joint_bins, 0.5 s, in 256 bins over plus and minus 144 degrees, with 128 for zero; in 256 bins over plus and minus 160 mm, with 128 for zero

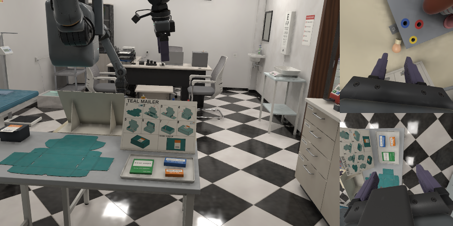R joints 5 125 14 124 -66 42 140, 374 -359 581, 12 19 -97, 2 -98 -19, 94. L joints 12 90 -76 96 -26 -5 -42, 178 581 77, 0 -1 -100, 71 -70 1, 42. Torso joints 623. Base. Camera 264 -1461 681, 12 95 -28, 99 -12 4

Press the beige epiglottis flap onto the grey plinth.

128 128 128 128 128 128 128 255 128 125 128 125 128 128 127 113 128 128 128 128
